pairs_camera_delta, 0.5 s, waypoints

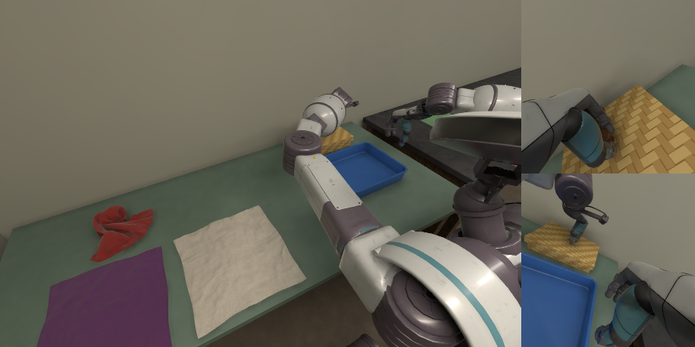R 587 -157 1078, 6 76 65, -17 -64 75, 61, tips 21 17 154, 30 98 155, 5 98 155. L 320 -223 1299, 3 76 65, 38 59 -71, 14, tips 22 -38 152, 30 -72 154, 6 -73 154. Base. Camera 773, -5 -76 -65

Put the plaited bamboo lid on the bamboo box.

R: position x=+0 y=+0 z=+0 grip=-1 thumb thumb_x=+0 thumb_y=+0 thumb_z=+0 middle middle_x=+0 middle_y=+0 middle_z=+0 | L: position x=+0 y=+3 z=+4 rotation rx=+0.2 ry=+0.0 rz=+0.0 grip=+4 thumb thumb_x=+0 thumb_y=+2 thumb_z=+0 index index_x=+0 index_y=-3 index_z=+0 middle middle_x=+0 middle_y=-2 middle_z=+0 | base forward=+0 left=+0 turn_left=+0.0
